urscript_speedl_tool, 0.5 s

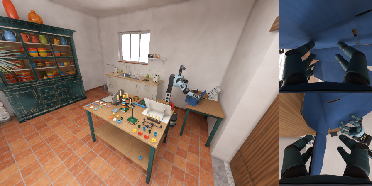R 1284 841 1736, 49 46 74, -76 -18 62, 65, tips 18 -40 131, 19 41 131, -19 41 131, -19 -39 132. L 1271 927 1932, 30 61 -73, 92 0 38, 55, tips 19 37 131, 19 -35 131, -19 -36 131, -19 36 131. Base. Camera 958, 2 40 92, 100 -5 0

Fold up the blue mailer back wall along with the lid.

speedl(in_tool([0.003, 0.129, -0.031, -0.02, 0.14, -0.93]), a=5) # right
rq_move(105) # right
set_thumb([0.000, 0.000, 0.000]) # right
set_index([0.000, 0.000, 0.000]) # right
set_middle([0.000, 0.000, 0.000]) # right
set_ring([0.000, -0.004, -0.002]) # right
speedl(in_tool([0.000, 0.000, 0.000, 0.00, 0.00, 0.00]), a=5) # left
rq_move(123) # left
set_thumb([0.000, 0.000, 0.000]) # left
set_index([0.000, -0.002, -0.001]) # left
set_middle([0.000, 0.000, 0.000]) # left
set_ring([0.000, 0.000, 0.000]) # left
set_base([0.000, 0.000, 0.000])
